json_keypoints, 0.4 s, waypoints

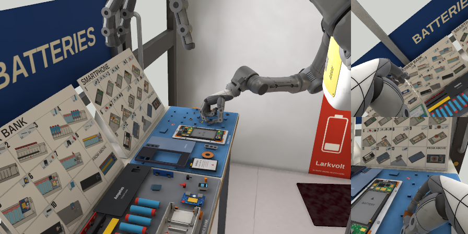R 494 -161 872, 2 60 -80, 100 -4 0, 2, tips 18 38 122, 18 65 124, 7 47 74, -11 44 66. L 483 506 1346, 0 0 -100, -100 0 0, 104, tips 9 10 133, 25 -112 135, 6 -113 135, -11 -113 131. Base. Camera 299 1016 1464, 25 -87 -43, -96 -27 -1
{"right": {"points": [491.2, -232.5, 968.3, 483.0, -160.1, 872.3, 504.6, -161.0, 872.2], "thumb": [17.6, 38.1, 122.2], "index": [18.5, 64.9, 123.5], "middle": [6.8, 47.1, 73.8], "ring": [-10.6, 44.2, 65.7]}, "left": {"points": [483.4, 505.8, 1465.5, 421.3, 505.6, 1345.7, 545.0, 505.6, 1345.4], "thumb": [8.8, 9.9, 133.1], "index": [24.9, -112.5, 134.8], "middle": [6.5, -112.6, 135.3], "ring": [-11.4, -113.3, 131.3]}, "base": [0.0, 0.0, 0.000]}

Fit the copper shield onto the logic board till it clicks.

{"right": {"points": [491.9, -213.9, 986.6, 484.2, -159.8, 879.3, 504.2, -160.7, 879.3], "thumb": [17.4, 41.1, 121.3], "index": [18.5, 62.1, 122.2], "middle": [6.7, 47.0, 73.4], "ring": [-10.6, 44.5, 64.9]}, "left": {"points": [483.4, 506.0, 1465.6, 421.3, 505.7, 1345.8, 545.0, 505.8, 1345.5]}, "base": [0.0, 0.1, 0.000]}
